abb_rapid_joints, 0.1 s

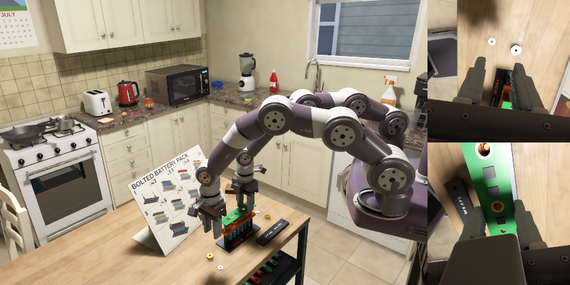R joints -30 62 13 62 0 43 -41, 503 68 124, -1 -1 -100, 94 -33 -1, 41. L joints 12 49 18 74 0 39 -121, 528 292 162, -1 0 -100, 95 -31 0, 36. Torso joints 878. Base. Camera 120 986 831, 44 -80 -40, -88 -46 -5
T_ROB_R: MoveAbsJ [-30.2,61.9,12.9,62.5,-0.2,43.2,-40.5], vmax, fine, tool0;
T_ROB_R: g_MoveTo 41.3;
T_ROB_L: MoveAbsJ [12.3,49.2,17.5,74.2,0.0,39.3,-120.5], vmax, fine, tool0;
T_ROB_L: g_MoveTo 35.9;
Set_torso [878.0];
Set_base [0.0,0.0,0.0];

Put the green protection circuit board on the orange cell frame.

T_ROB_R: MoveAbsJ [-30.2,62.1,13.0,62.4,-0.2,42.9,-40.5], vmax, fine, tool0;
T_ROB_R: g_MoveTo 35.4;
Set_base [-0.1,0.1,0.0];
